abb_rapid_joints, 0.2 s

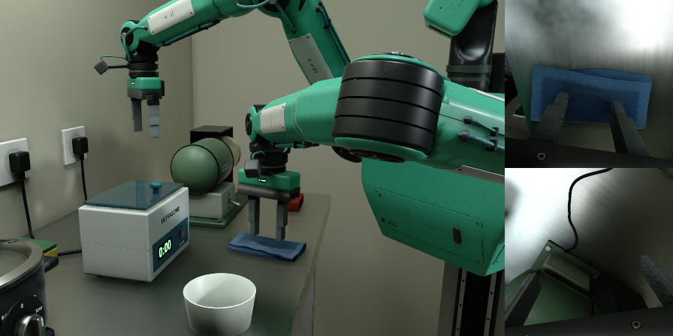R joints 140 -11 118 98 42 74 113, 491 -518 204, 0 0 -100, 0 -100 0, 110. L joints 106 -7 -95 102 -77 80 -44, 369 -175 40, 1 0 -100, 48 -88 0, 46. Torso joints 545. Camera 820 517 351, -50 -84 -22, -86 51 1
T_ROB_R: MoveAbsJ [139.7,-11.0,117.9,97.7,41.7,74.2,113.1], vmax, fine, tool0;
T_ROB_R: g_MoveTo 110.0;
T_ROB_L: MoveAbsJ [105.7,-7.1,-95.3,101.7,-76.6,80.2,-44.4], vmax, fine, tool0;
T_ROB_L: g_MoveTo 45.6;
Set_torso [545.0];

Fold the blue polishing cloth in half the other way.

T_ROB_L: MoveAbsJ [105.5,-6.9,-95.1,101.7,-76.7,80.3,-45.8], vmax, fine, tool0;
